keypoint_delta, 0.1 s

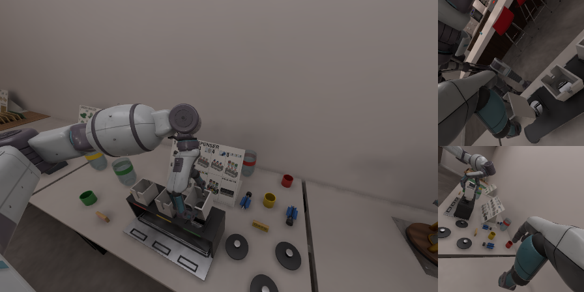R 569 318 171, -16 97 21, -58 -26 78, 60, tips 21 3 153, 21 112 154, 8 55 93. L -73 405 294, 37 93 -1, 38 -15 91, 61, tips 21 -16 153, 30 -97 155, 6 -97 154. Base. Camera 682, 0 56 83, 100 0 0

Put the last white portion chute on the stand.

R500500501503501495498499502t500500500i500501500m500500499 L488515491493503483501499511t501480497i500513498m500507498 B500500500
